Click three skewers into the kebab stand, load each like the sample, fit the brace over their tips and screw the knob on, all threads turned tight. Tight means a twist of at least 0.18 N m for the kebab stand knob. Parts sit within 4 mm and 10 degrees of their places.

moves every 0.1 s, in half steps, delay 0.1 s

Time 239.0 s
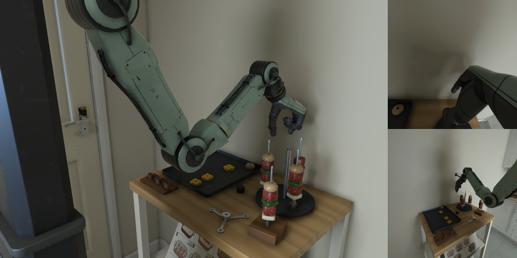C518 R572595519495597522598500520029t519523649i519589650m508553589r486548579e487582448

R453558573496536499500
R455558573496536499500
R459558572496536499500
R467562568496534499500
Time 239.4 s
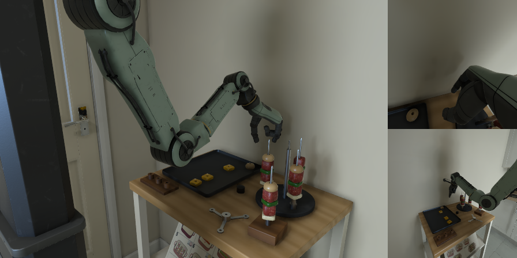C518 R562608535502598519600500492029t519523649i519589650m508553589r486548579e481580458

R472562563498534500500
R479558552500532500500
R483554545500526500500
R485552537500522502500
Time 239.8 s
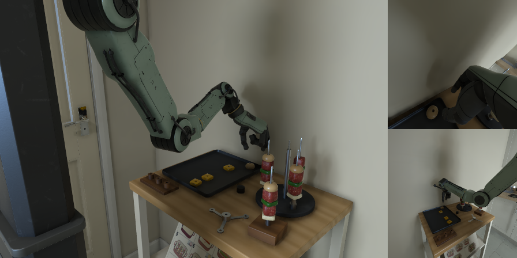C518 R556622548506598517594499467029t519523649i519589650m508553589r486548579e481573471

R490550522500514502500
R497540512500506500500
R500520502
hold
